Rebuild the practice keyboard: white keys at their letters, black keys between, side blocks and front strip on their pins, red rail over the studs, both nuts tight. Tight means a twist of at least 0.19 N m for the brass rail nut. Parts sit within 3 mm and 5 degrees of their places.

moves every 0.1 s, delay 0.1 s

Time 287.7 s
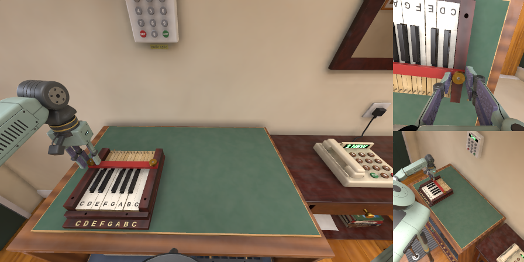C539 R405601336500600500400500491031e401559248

R500481500
R500468500
R500458500500500500539
R500455500
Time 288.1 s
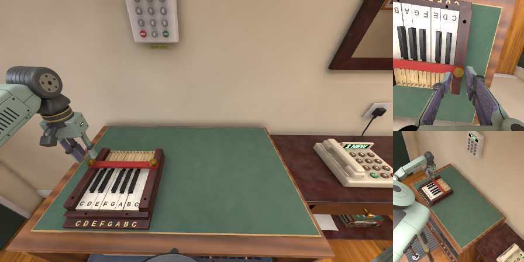C539 R405588336500600500400500491031e403553249

R500458500
R500468500
R500480500
R499491500
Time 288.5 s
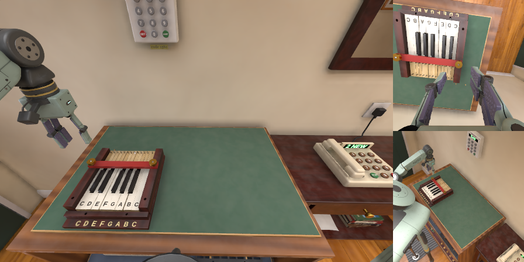C539 R405574336500600501400500491061e405546252

hold
hold
hold
hold
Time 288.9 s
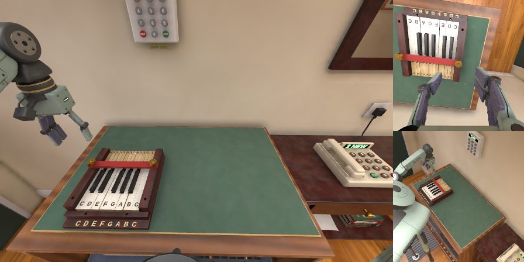C539 R405573336500600500400500491070e406546252

hold
hold
hold
hold
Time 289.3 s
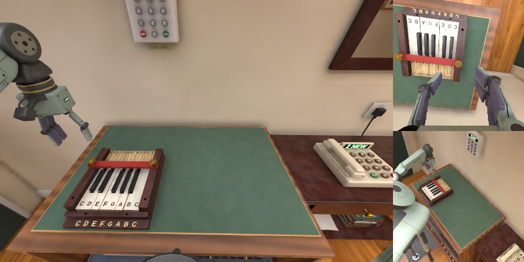C539 R405573336500600500400500491070e406546252

hold
hold
hold
hold
